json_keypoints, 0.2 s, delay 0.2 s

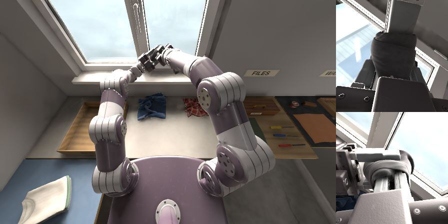R 661 45 1309, 88 34 -33, 47 -69 55, 13. L 687 51 1297, 46 -79 41, -11 -51 -85, 50. Base. Head 0 55. Camera 16 1 1640, 57 0 -82, 0 -100 0
{"right": {"points": [555.4, 4.4, 1348.3, 653.3, 56.7, 1299.6, 669.1, 33.6, 1318.0]}, "left": {"points": [632.5, 145.7, 1247.8, 683.4, 33.2, 1267.6, 691.4, 69.1, 1327.1]}, "base": [0.0, 0.0, 0.000], "head": [0.000, 0.958]}

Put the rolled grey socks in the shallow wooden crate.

{"right": {"points": [556.3, 4.1, 1349.2, 654.1, 57.2, 1301.3, 669.9, 34.1, 1319.6]}, "left": {"points": [633.1, 145.6, 1247.1, 684.1, 35.6, 1271.0, 691.1, 65.4, 1321.0]}, "base": [0.1, 0.0, 0.000]}
